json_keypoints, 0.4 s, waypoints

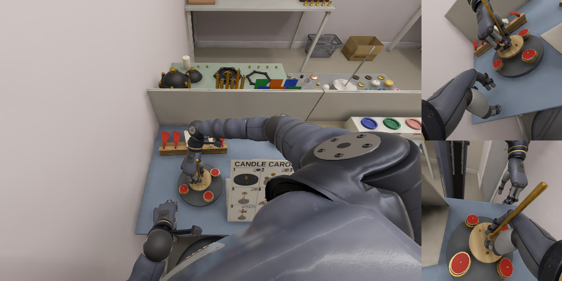R 387 -180 845, -25 -10 -96, -42 91 2, 11, tips 16 30 124, 24 54 125, 6 58 125, -10 43 56, -22 41 51. L 308 -12 849, 0 0 -100, -91 42 0, 44, tips 15 -17 125, 24 -76 126, 6 -76 125, -10 -40 66, -22 -39 59. Base. Head -35 55. Camera 108 -42 1576, 46 -33 -82, -58 -81 0
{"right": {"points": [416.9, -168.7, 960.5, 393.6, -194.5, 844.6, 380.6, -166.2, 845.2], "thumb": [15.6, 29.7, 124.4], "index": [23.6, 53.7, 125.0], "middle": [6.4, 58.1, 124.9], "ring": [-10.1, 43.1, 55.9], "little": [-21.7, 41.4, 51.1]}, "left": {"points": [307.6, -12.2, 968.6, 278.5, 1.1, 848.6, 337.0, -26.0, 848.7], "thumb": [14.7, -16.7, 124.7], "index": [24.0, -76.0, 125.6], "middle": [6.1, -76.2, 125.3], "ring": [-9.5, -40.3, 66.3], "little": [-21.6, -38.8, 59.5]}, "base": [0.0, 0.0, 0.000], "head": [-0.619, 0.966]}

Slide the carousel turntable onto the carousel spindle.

{"right": {"points": [417.1, -168.8, 960.7, 393.8, -194.6, 844.8, 380.8, -166.2, 845.3], "thumb": [15.4, 28.6, 124.3], "index": [23.5, 54.8, 124.9], "middle": [6.1, 59.1, 124.9], "ring": [-10.4, 42.6, 56.1], "little": [-21.0, 40.6, 51.8]}, "left": {"points": [307.8, -12.2, 968.6, 278.5, 1.2, 848.6, 337.2, -26.0, 848.6], "thumb": [14.6, -16.8, 124.7], "index": [24.0, -75.9, 125.6], "middle": [6.1, -76.8, 125.5], "ring": [-9.6, -40.2, 65.6], "little": [-21.5, -38.8, 59.6]}, "head": [-0.617, 0.966]}
